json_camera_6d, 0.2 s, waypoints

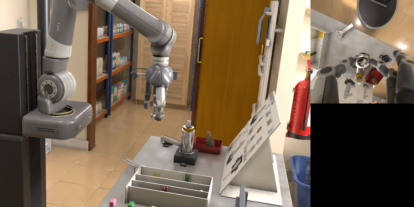R 9 29 1450, -5 96 27, -12 -27 95, 42, tips 0 -34 176, 30 95 176, 0 31 178, -30 95 176. Camera 604, 6 -96 -27
{"arm": {"position": [0.009, 0.029, 1.450], "rotation": [-0.991, -0.012, -0.130, -0.122, -0.271, 0.955], "gripper": 0.042, "thumb": [0.000, -0.034, 0.176], "index": [0.030, 0.095, 0.176], "middle": [0.000, 0.031, 0.178], "ring": [-0.030, 0.095, 0.176]}}

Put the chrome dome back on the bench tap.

{"arm": {"position": [0.052, 0.013, 1.449], "rotation": [-0.998, -0.059, -0.009, 0.007, -0.271, 0.962], "gripper": 0.028, "thumb": [0.000, -0.023, 0.173], "index": [0.030, 0.095, 0.176], "middle": [0.000, 0.014, 0.173], "ring": [-0.030, 0.095, 0.176]}}
